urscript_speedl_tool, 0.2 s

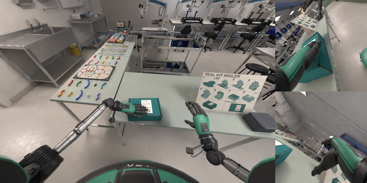R 293 479 282, -8 52 85, -5 -86 52, 96, tips 15 -12 123, 21 105 124, 4 107 126, -13 107 122, -28 103 103. L -34 607 329, 18 98 4, -97 18 -14, 34, tips 55 -104 74, 28 -146 94, 2 -158 96, -17 -148 93, -39 -122 87. Base. Head 0 45. Camera 1426, 0 72 69, 100 0 0

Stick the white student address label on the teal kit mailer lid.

speedl(in_tool([0.000, 0.000, 0.000, 0.00, 0.00, 0.00]), a=5) # right
rq_move(0) # right
set_thumb([0.000, 0.000, 0.000]) # right
set_index([0.000, 0.000, 0.000]) # right
set_middle([0.000, 0.000, 0.000]) # right
set_ring([0.000, 0.000, 0.000]) # right
set_little([0.000, 0.000, 0.000]) # right
speedl(in_tool([0.000, 0.000, 0.000, 0.00, 0.00, 0.00]), a=5) # left
rq_move(207) # left
set_thumb([0.000, 0.000, 0.000]) # left
set_index([-0.003, 0.006, 0.001]) # left
set_middle([0.012, 0.010, 0.011]) # left
set_ring([0.000, 0.000, 0.000]) # left
set_little([0.000, 0.000, 0.000]) # left
set_base([0.000, 0.000, 0.00])
set_head([0.00, 0.00])
